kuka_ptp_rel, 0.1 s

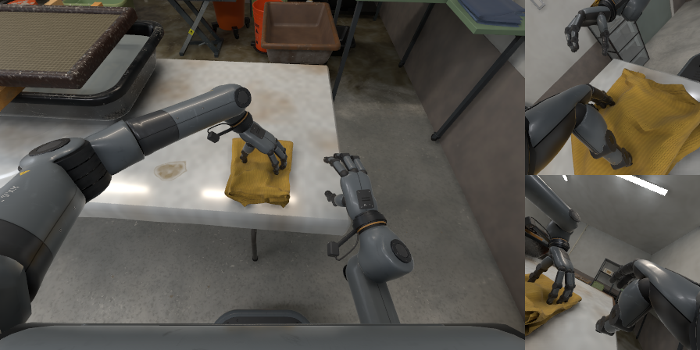R joints -38 4 -13 121 -66 8 73, 459 -170 831, 75 24 -62, 64 -1 77, 72, tips 17 3 124, 28 91 125, 6 91 125, -17 91 121. L joints 59 32 -63 74 102 -67 -66, 566 3 749, -1 -1 -100, 30 95 -1, 93, tips 17 8 122, 28 -96 125, 6 -107 124, -18 -107 121. Torso joints 581. Base. Head 0 55. Camera 122 0 1325, 57 0 -82, 0 -100 0

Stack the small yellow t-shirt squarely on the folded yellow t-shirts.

R: PTP_REL {A1 -0.58, A2 -0.38, A3 0.01, A4 0.40, A5 -0.01, A6 0.44, A7 -0.36}
L: PTP_REL {A1 -0.14, A2 0.59, A3 -0.05, A4 1.22, A5 -0.20, A6 0.27, A7 0.59}
L: GRIP(92.5)
L: SET_thumb({thumb_x 0.7, thumb_y 0.5, thumb_z 1.0})
SET_base({forward -6.0, left 0.0, turn_left 0.01})
